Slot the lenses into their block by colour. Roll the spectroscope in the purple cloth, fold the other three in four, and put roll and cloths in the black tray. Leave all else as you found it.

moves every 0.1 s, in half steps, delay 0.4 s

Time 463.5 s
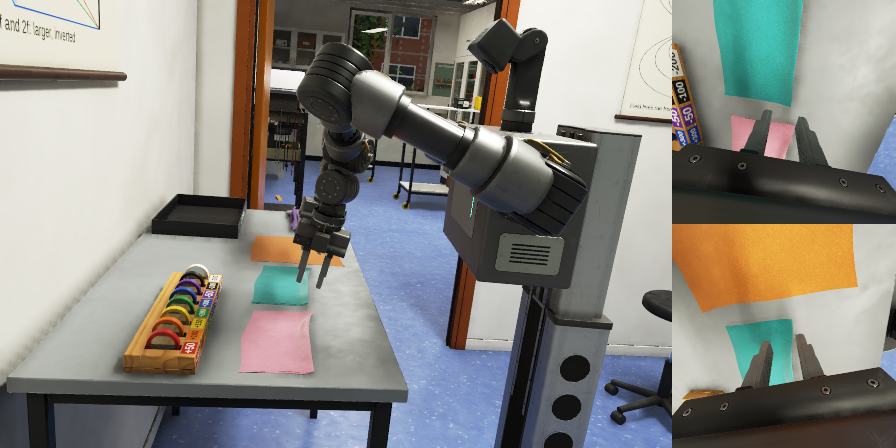C515 R493602579482598499597518515031e509503632 L494602519482598501598518489032e499498469

R493494486503470488500 L496494464498530488500
R492496483504468491500e493490471 L493496465497532492500
R493498482503466493503 L494500467498532495503
R492500477502466496500 L494502469499532497500
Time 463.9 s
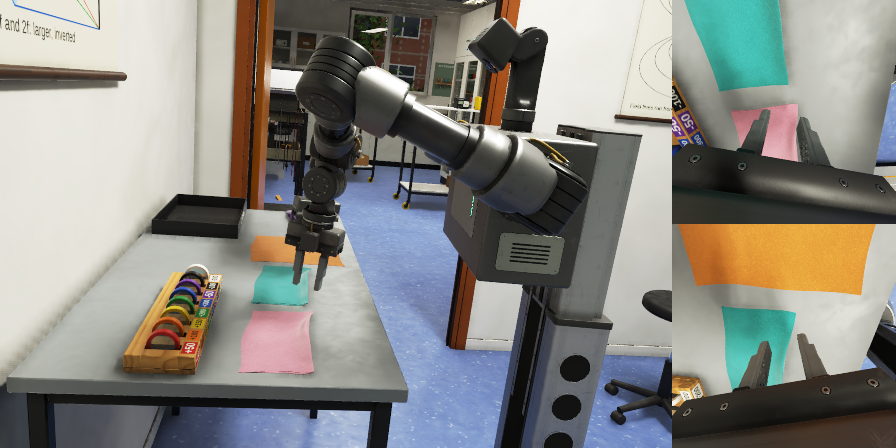C515 R491601576492600498592508537035e508502630 L493600511492600501594508467036e500497459

R491502475500466500500 L494502469499534497500
R491504475500466500500 L493504471498534499500
R490504472500466500504 L493504471500534500503
R490504472500466500500 L493504471500534500500e505496478
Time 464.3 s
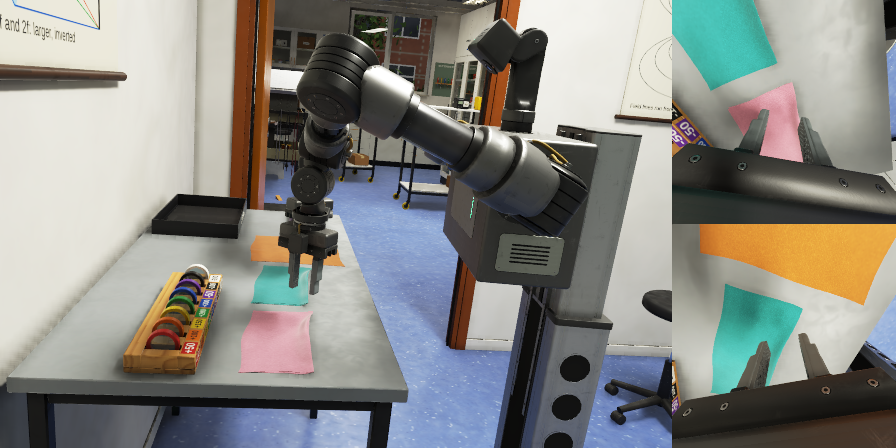C515 R489600573500600500581500558038e506501624 L492600503499600501584501446039e500497451

R490504472500466500500 L493504471500532500500e506492481
R491504475500466500500 L493504471500532500500
R491504475500466500503 L493504471500534500503
R489504474500466500500 L492504473500534500500
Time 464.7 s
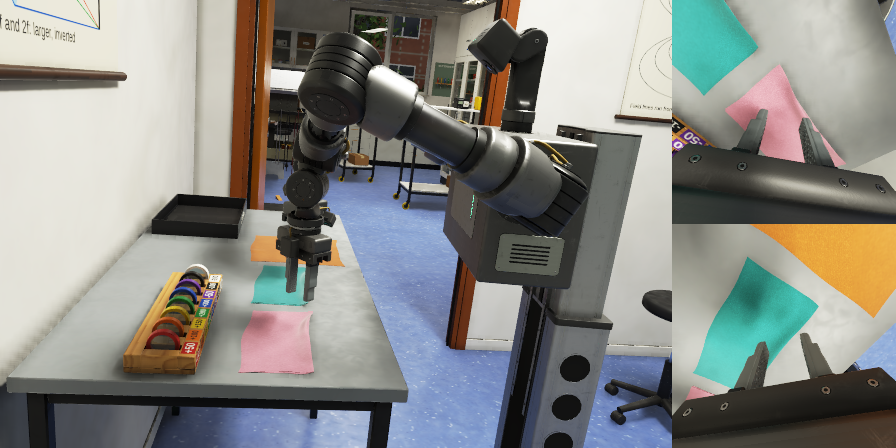C515 R487601567500600500563500577042e504501618 L490601497500600500567500426042e501497446

R490504472499466502500 L493504471500534500500e505508474
R492504473499466502500e495496470 L493504471500532500500e505508472
R491504475500468500500e496494468 L493504471499532502500e504506476
R491504475500468500500 L492504473499532502500e503512473
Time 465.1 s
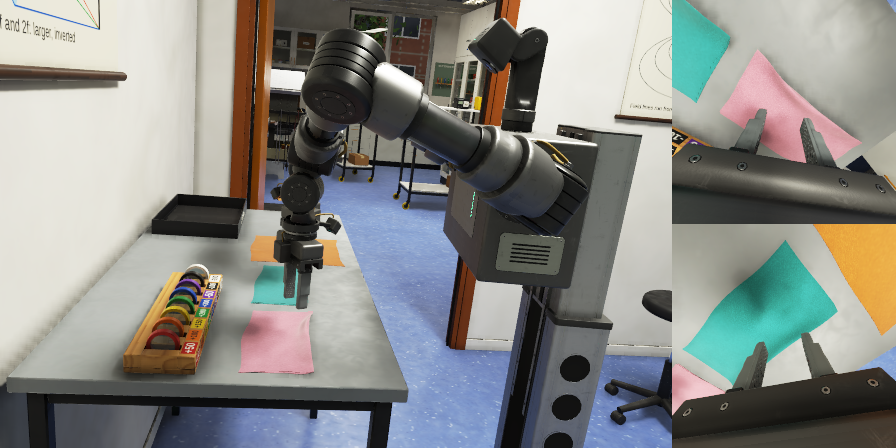C515 R485601561501600500541499591045e502501612 L489602491500600500547500412045e502496441

R492504477500472500503 L495504476500528500503e502520470
R494502482500478500500 L494502482500522500500e501514477
R495502487500484500500 L497502488500516500500
L501502494500508500500
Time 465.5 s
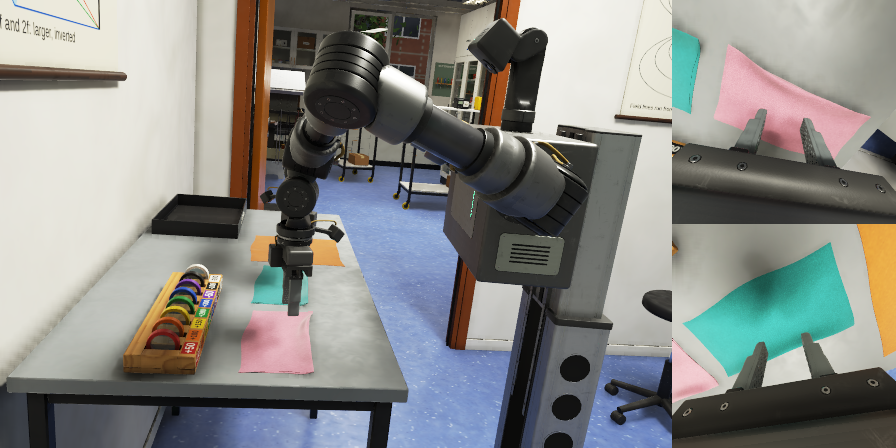C515 R483602555500600500517500599045e501501605 L487602484500600500524500403045e503497436

L501500498
hold
hold
R500498500500498500500
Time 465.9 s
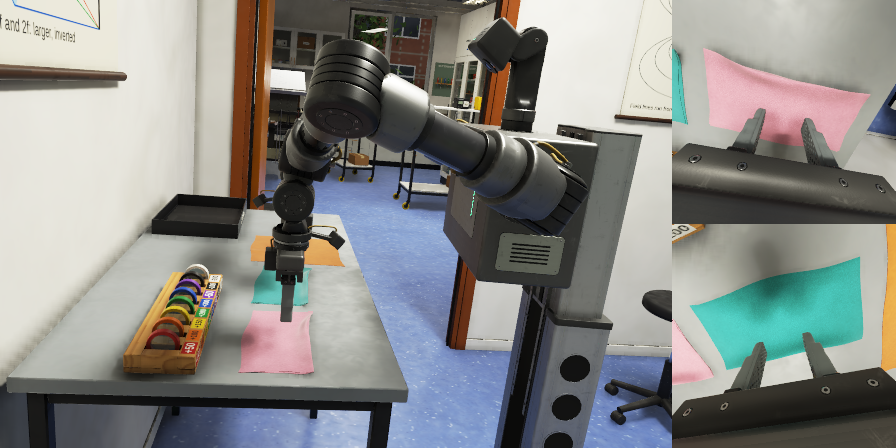C515 R482603551500600501499499600048e501501600 L486603480500600500506500400048e504500431

hold
hold
hold
R499508502
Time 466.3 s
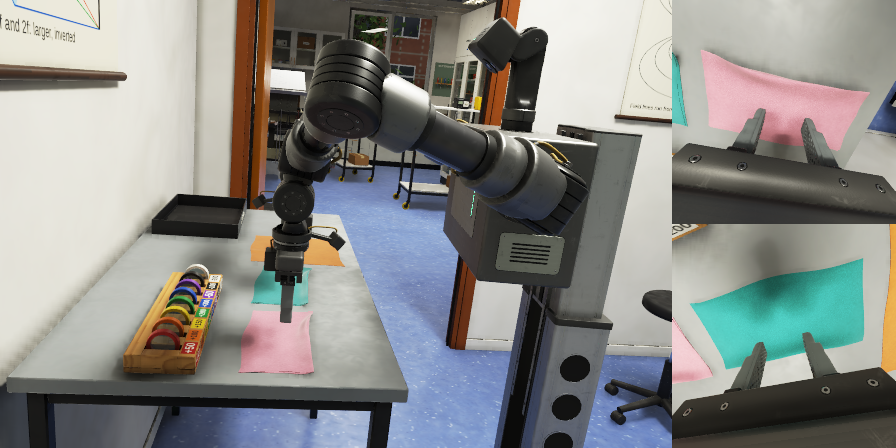C515 R482603551500600501499499600048e501501600 L486603480500600500505500400048e504500431

R499516502
R501520503
R499520502497500501500
R499520502
R501520503
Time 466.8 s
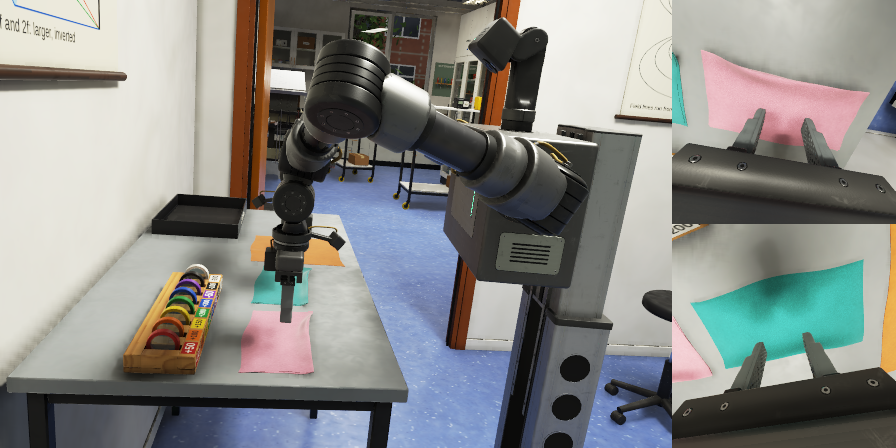C515 R481604551500600501498499600048e500501600 L486603480500600500505500400048e504500431

R499520502500498500500
R500520500
R501520498
R500518500
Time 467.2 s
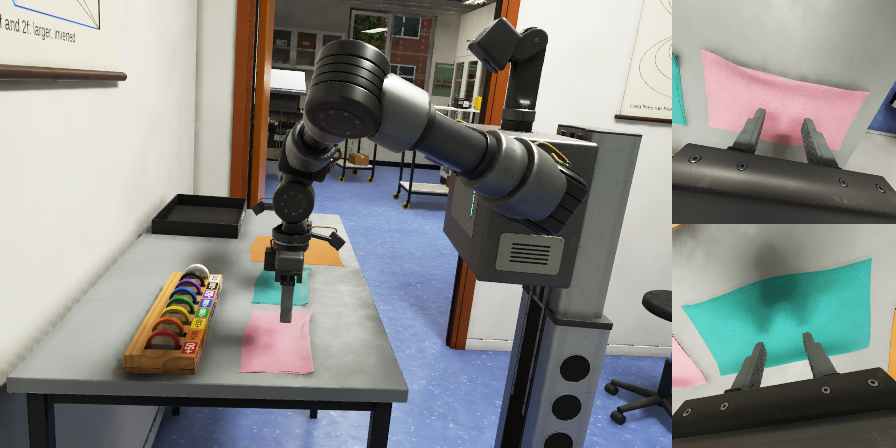C515 R481608552500600500498500600048e499505601 L486603480500600500505500400048e504500431

hold
R502504501
R502500501
hold
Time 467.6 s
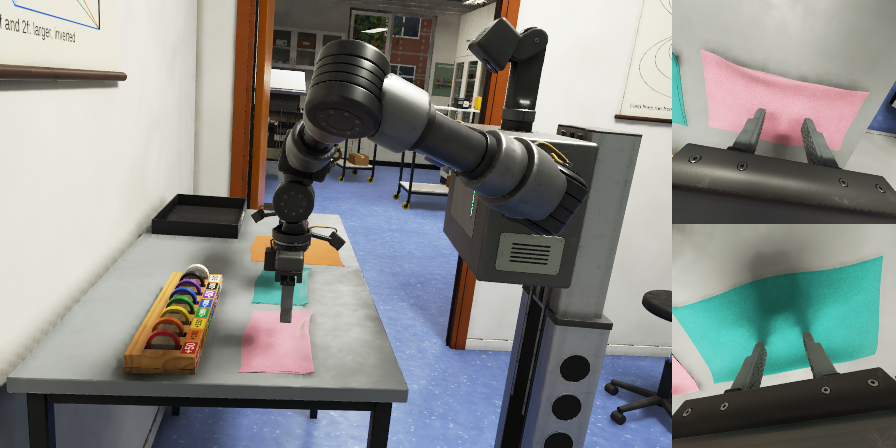C515 R481613552500600500497500600048e498508600 L486603480500600500505500400048e504500431

hold
R500500500
R500504500
R500510500
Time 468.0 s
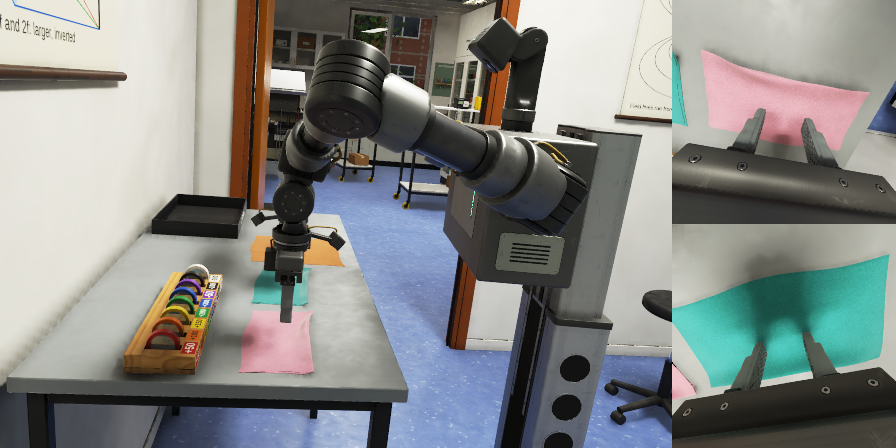C515 R481614552500600500497500600048e498509600 L486603480500600500505500400048e504500431

R500510500
R500508500
R500508500
R500506500
hold
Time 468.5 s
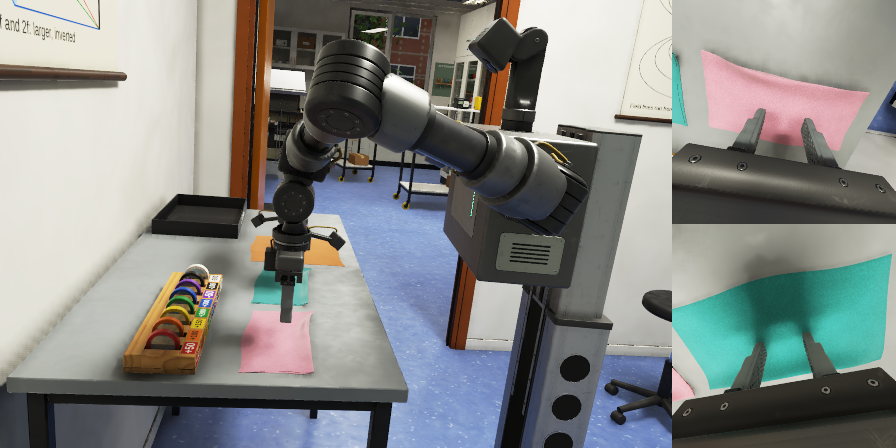C515 R481615552500600500497500600048e498510600 L486603480500600500505500400048e504500431

hold
hold
R500504500
R500504500500500500496
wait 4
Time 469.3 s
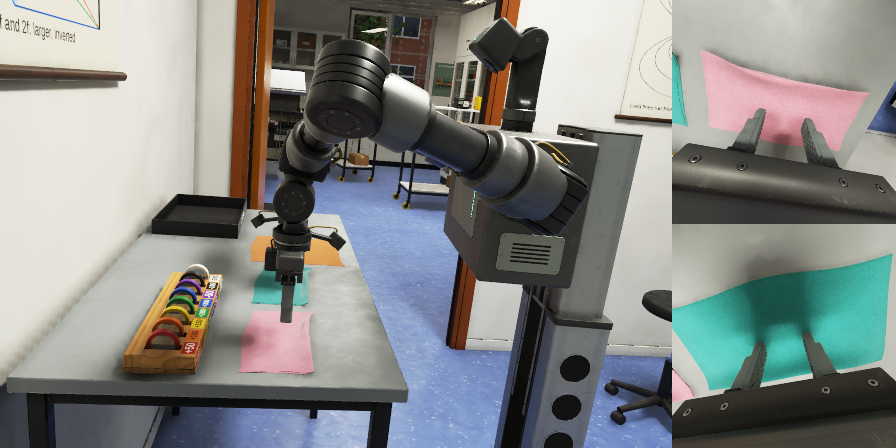C515 R481615552500600500497500600048e498510600 L486603480500600500505500400048e504500431

R500506500
R500506500500500500496
hold
R502504501498500499497
hold
R499506502500500500497
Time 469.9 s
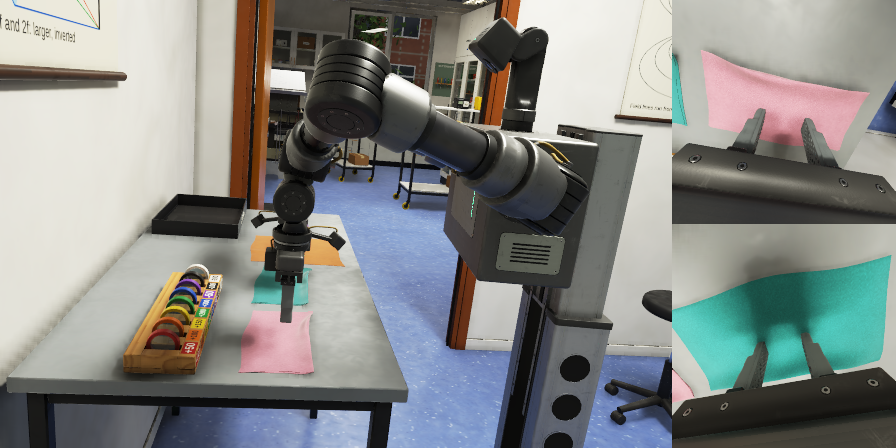C515 R481615552500600500497500600045e498510600 L486603480500600500505500400048e504500431

hold
hold
R500504500
R500504500500500500496
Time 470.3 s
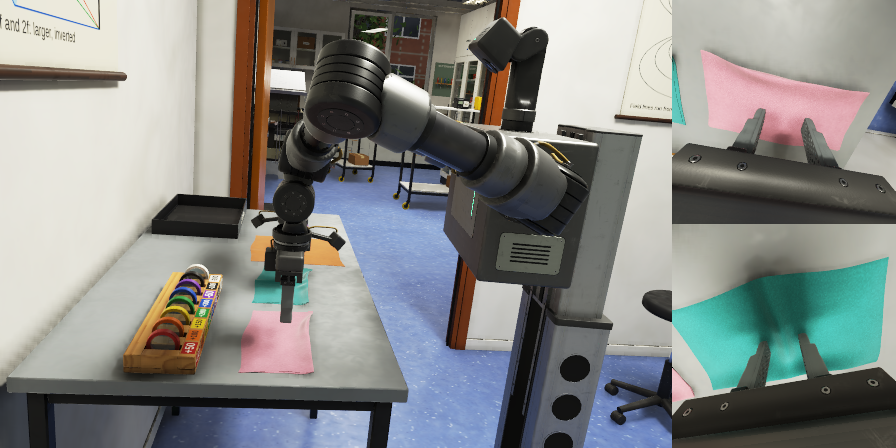C515 R481615552500600499497501600038e498510600 L486603480500600500505500400048e504500431

R500506500
hold
hold
R500504500498500499496
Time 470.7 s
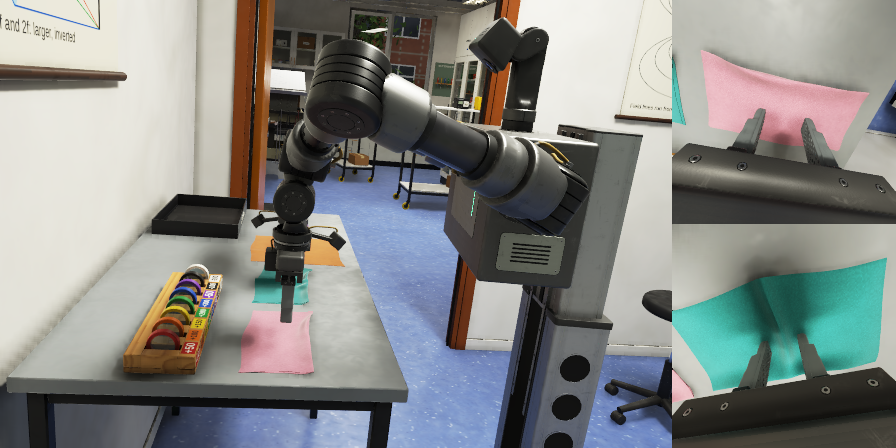C515 R481615552500600500497500600036e498510600 L486603480500600500505500400048e504500431

hold
hold
R500506500
R500506500500500500496
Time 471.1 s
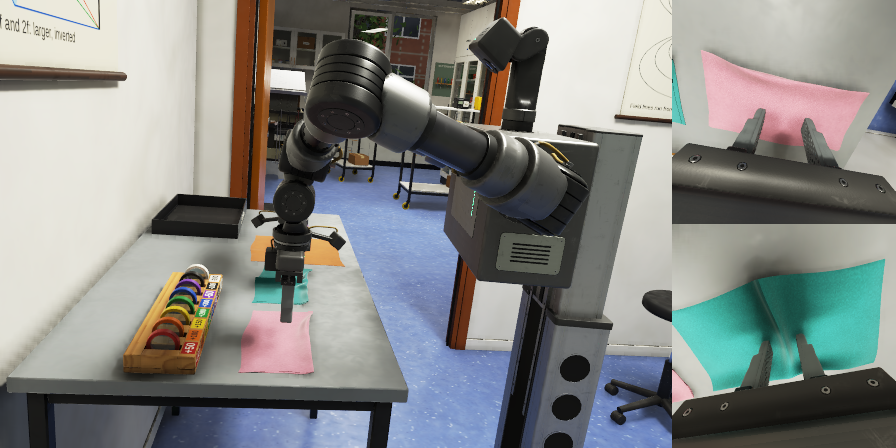C515 R481615552499600500497500600029e498510600 L486603480500600500505500400048e504500431

hold
hold
hold
R500504500500500500495
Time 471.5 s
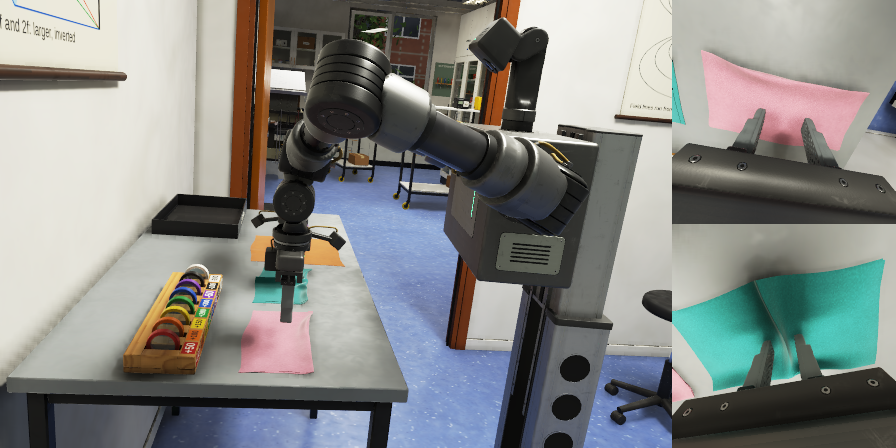C515 R481615552500600500497500600025e498510600 L486603480500600500505500400048e504500431

hold
hold
hold
R500506500500500500496
hold
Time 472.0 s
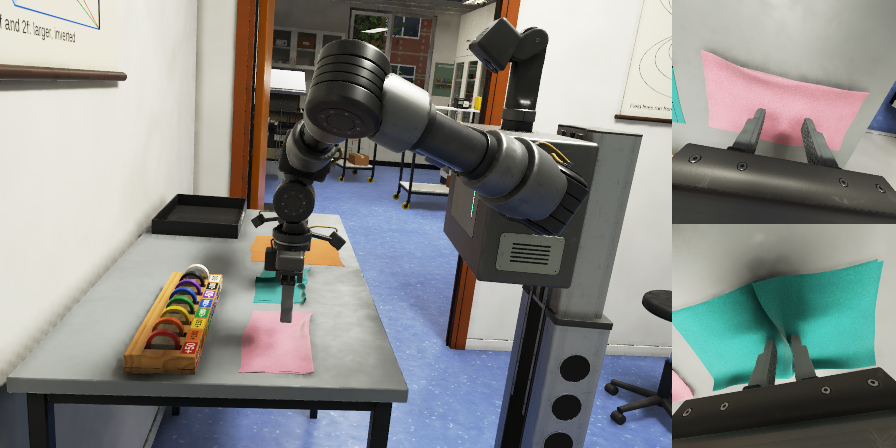C515 R481615552499600500497500600021e498510600 L486603480500600500505500400048e504500431

R500504500498500499497
hold
R500506500500500500497
hold
hold
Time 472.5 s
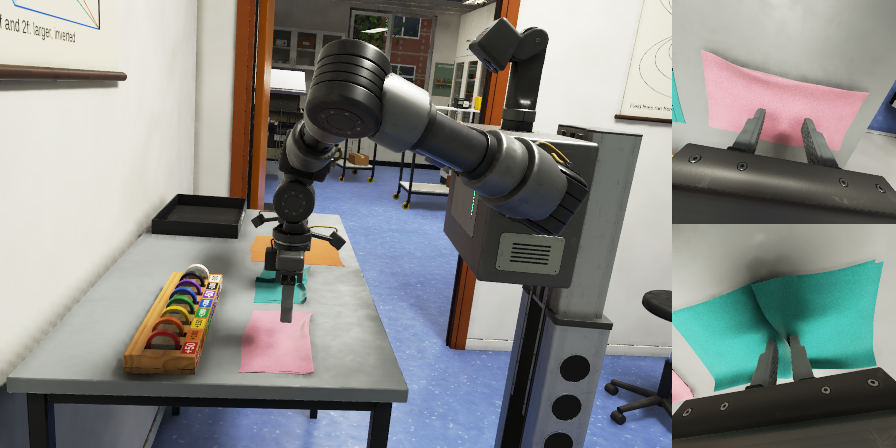C515 R481615552499600500497500600017e498510600 L486603480500600500505500400048e504500431

R500504500
R500504500500500500497
R500506500500500500497
hold
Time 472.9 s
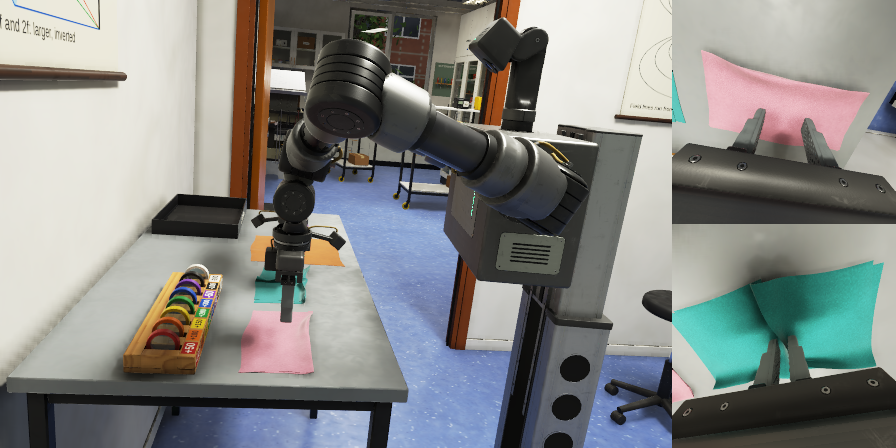C515 R481615552499600500497500600012e498510600 L486603480500600500505500400048e504500431

R502504501
R502504501500500500497
R500506500
hold
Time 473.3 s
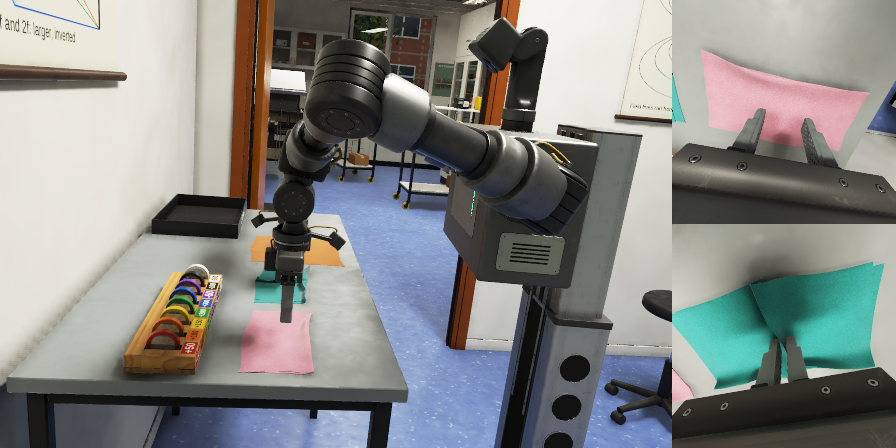C515 R481615552499600500497500600009e498510600 L486603480500600500505500400048e504500431

hold
R500504500500500500497
hold
hold
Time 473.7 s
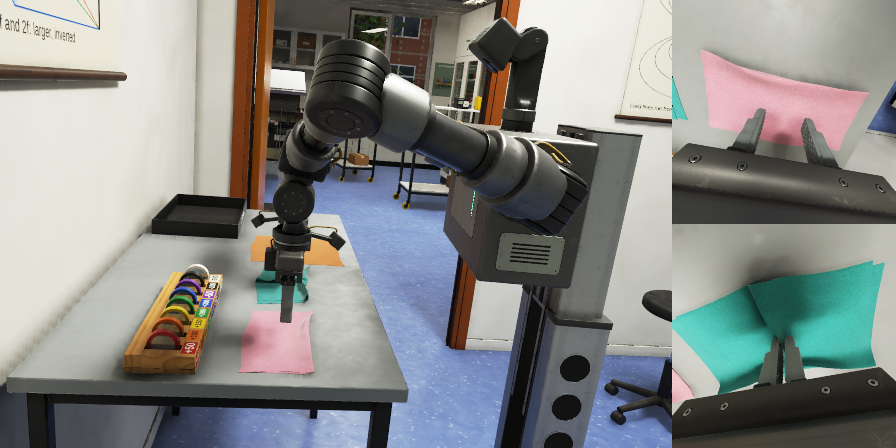C515 R481615552499600500497500600005e498510600 L486603480500600500505500400048e504500431

R500506500
hold
hold
R500504500
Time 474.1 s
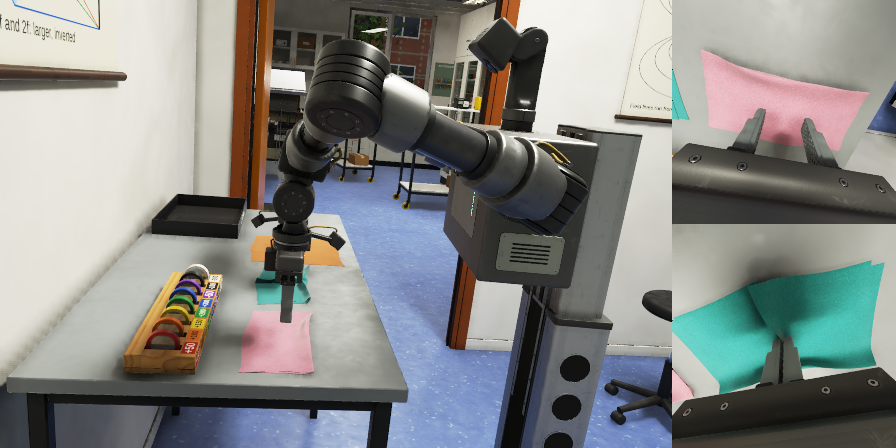C515 R481615552499600500497500600002e498510600 L486603480500600500505500400048e504500431

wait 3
R500496500
R500490500
R500484500
R502480501499500497500
R502478501
R500478500
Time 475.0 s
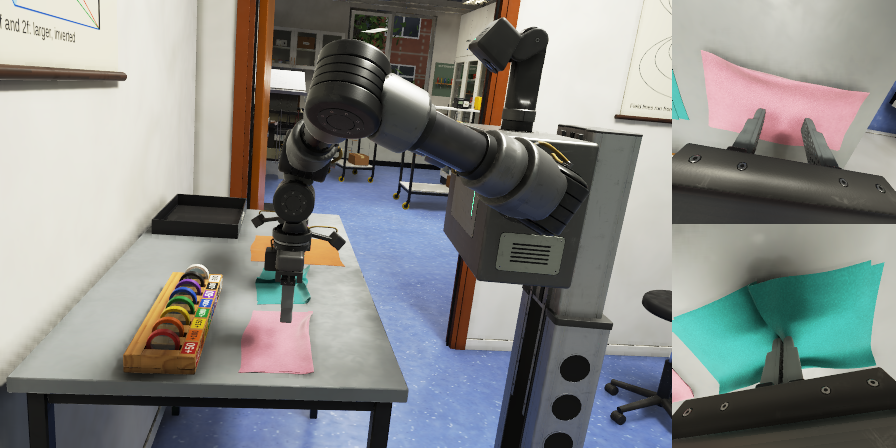C515 R481615552499600500497500600002e498510600 L486603480500600500505500400048e504500431

R501478498
R500478500
R500480500
R500480500
